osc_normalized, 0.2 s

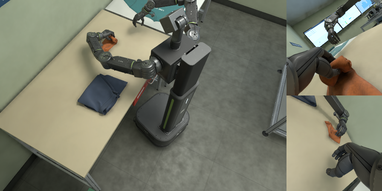R 535 -152 915, 0 1 -100, 44 90 0, 38, tips 13 14 104, 18 65 105, 3 64 105, -10 65 102, -24 67 92. L 604 72 866, -8 -56 -82, 2 82 -56, 11, tips 13 -26 104, 18 -50 106, 4 -50 105, -10 -44 103, -23 -45 92. Base. Camera -481 847 2158, 35 -39 -86, -69 -72 5

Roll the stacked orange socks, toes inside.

[0.000, 0.000, 0.000, 0.000, 0.000, 0.000, 0.07, 0.000, 0.000, 0.000, 0.000, 0.000, 0.000, 0.000, 0.000, 0.000, 0.000, 0.000, 0.000, 0.000, 0.000, 0.000, 0.010, 0.046, -0.021, -0.101, -0.006, 0.089, 0.79, 0.000, 0.000, 0.000, 0.000, 0.000, 0.000, 0.000, 0.000, 0.000, 0.000, 0.000, 0.000, 0.000, 0.000, 0.000, 0.000, 0.000, 0.000]
